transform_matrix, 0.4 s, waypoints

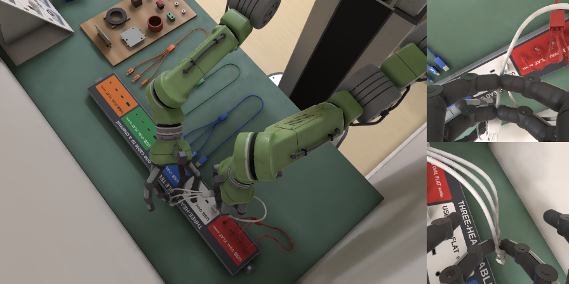R 668 -88 83, 61 54 -58, 77 -57 29, 88, tips 18 -46 147, 18 58 146, -18 9 147, -18 -9 148. L 597 7 140, 9 -9 -99, 69 72 0, 0, tips 18 8 131, 18 -5 132, -18 -7 132, -18 6 132. Base. Camera 802 66 980, -32 -17 -93, -61 79 6
right matrix: 0.175 0.769 0.615 0.668 0.622 -0.571 0.537 -0.088 0.764 0.288 -0.578 0.083; gripper: 0.088; thumb: 0.018 -0.046 0.147; index: 0.018 0.058 0.146; middle: -0.018 0.009 0.147; ring: -0.018 -0.009 0.148
left matrix: -0.718 0.691 0.090 0.597 0.685 0.723 -0.089 0.007 -0.127 -0.003 -0.992 0.140; gripper: 0.000; thumb: 0.018 0.008 0.131; index: 0.018 -0.005 0.132; middle: -0.018 -0.007 0.132; ring: -0.018 0.006 0.132
base: 0.000 0.000 0.000

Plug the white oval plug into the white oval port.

right matrix: 0.175 0.769 0.615 0.650 0.622 -0.571 0.537 -0.094 0.764 0.288 -0.578 0.083; index: 0.018 0.057 0.146; middle: -0.018 -0.003 0.142; ring: -0.018 0.002 0.144
left matrix: -0.717 0.691 0.090 0.596 0.685 0.723 -0.089 0.007 -0.127 -0.002 -0.992 0.140; thumb: 0.018 0.001 0.126; index: 0.018 0.006 0.124; middle: -0.018 0.005 0.125; ring: -0.018 -0.005 0.124
